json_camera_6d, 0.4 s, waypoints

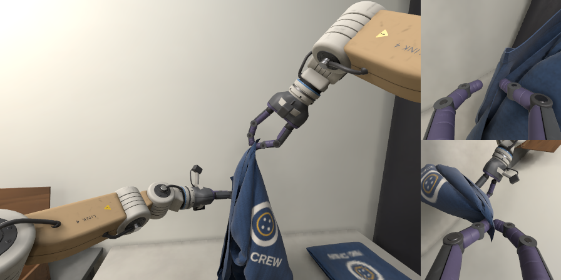R 121 8 465, -50 69 53, -68 -69 26, 0, tips 0 -7 147, 0 9 148. L 61 172 566, 80 11 59, 60 -20 -77, 25, tips 0 21 146, 0 -20 147. Base. Head -6 9. Camera 633, 0 -99 -16
{"right": {"position": [0.121, 0.008, 0.465], "rotation": [-0.543, 0.230, -0.808, -0.677, -0.689, 0.259], "gripper": 0.000, "thumb": [0.000, -0.007, 0.147], "index": [0.000, 0.009, 0.148]}, "left": {"position": [0.061, 0.172, 0.566], "rotation": [-0.035, -0.973, 0.228, 0.601, -0.203, -0.773], "gripper": 0.025, "thumb": [0.000, 0.021, 0.146], "index": [0.000, -0.020, 0.147]}, "base": [0.000, 0.000, 0.000], "head": [-0.099, 0.152]}

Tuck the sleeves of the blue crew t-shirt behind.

{"right": {"position": [0.121, 0.008, 0.465], "rotation": [-0.543, 0.230, -0.808, -0.677, -0.689, 0.259], "gripper": 0.000, "thumb": [0.000, 0.027, 0.125], "index": [0.000, -0.037, 0.112]}, "left": {"position": [0.060, 0.149, 0.566], "rotation": [-0.036, -0.973, 0.228, 0.601, -0.203, -0.773], "gripper": 0.025, "thumb": [0.000, 0.021, 0.146], "index": [0.000, -0.021, 0.147]}, "base": [0.000, 0.000, 0.000], "head": [-0.099, 0.152]}
